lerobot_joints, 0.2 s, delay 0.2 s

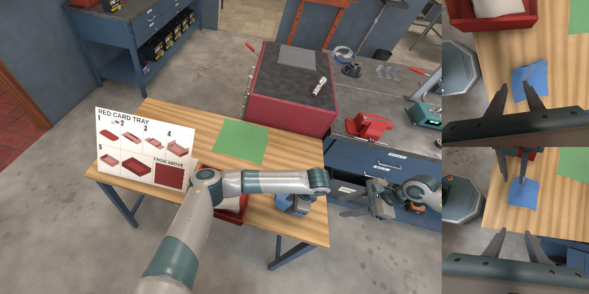R joints 102 47 -120 98 -72 51 -52, 641 -241 920, 8 33 -94, 99 4 9, 52. L joints 66 8 -75 91 58 -100 -13, 606 -47 866, 13 1 -99, 99 3 13, 44. Torso joints 727. Base. Camera 181 186 1650, 62 12 -78, 29 -95 8
{"right_j1.pos": 101.8, "right_j2.pos": 46.9, "right_j3.pos": -120.0, "right_j4.pos": 97.5, "right_j5.pos": -72.3, "right_j6.pos": 51.2, "right_j7.pos": -52.0, "right_grip.pos": 41, "left_j1.pos": 65.7, "left_j2.pos": 8.2, "left_j3.pos": -74.6, "left_j4.pos": 90.8, "left_j5.pos": 58.1, "left_j6.pos": -99.6, "left_j7.pos": -12.6, "left_grip.pos": 34, "t1.pos": 727.4, "forward.pos": 0.0, "left.pos": 0.0, "turn_left.pos": 0.0}

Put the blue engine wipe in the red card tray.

{"right_j1.pos": 101.4, "right_j2.pos": 46.6, "right_j3.pos": -118.8, "right_j4.pos": 92.5, "right_j5.pos": -67.6, "right_j6.pos": 55.4, "right_j7.pos": -57.7, "right_grip.pos": 41, "left_j1.pos": 67.0, "left_j2.pos": -0.3, "left_j3.pos": -78.7, "left_j4.pos": 74.9, "left_j5.pos": 58.8, "left_j6.pos": -102.8, "left_j7.pos": -16.8, "left_grip.pos": 34, "t1.pos": 727.0, "forward.pos": -0.1, "left.pos": 0.0, "turn_left.pos": 0.0}
